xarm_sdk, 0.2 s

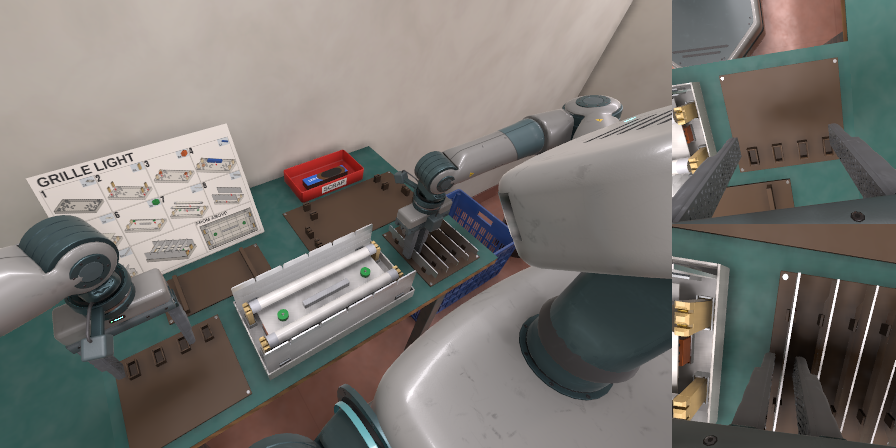R 430 -258 26, 0 0 -100, 3 -100 0, 22. L 395 344 166, 0 0 -100, -3 100 0, 100. Base. Camera 54 221 734, 57 -37 -73, -51 -86 3
right.set_servo_cartesian([430.1, -258.3, 25.6, -180.0, 0.1, 2.0])
right.set_gripper_position(143)
left.set_servo_cartesian([394.8, 344.0, 165.6, -179.9, -0.2, -178.3])
left.set_gripper_position(661)
base.move(0.0, 0.0, 0.0)

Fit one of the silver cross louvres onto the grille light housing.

right.set_servo_cartesian([429.8, -258.1, 25.0, -180.0, 0.1, 2.0])
right.set_gripper_position(0)
left.set_servo_cartesian([394.7, 343.9, 165.7, -179.8, -0.2, -178.3])
base.move(0.1, 0.1, 0.0)
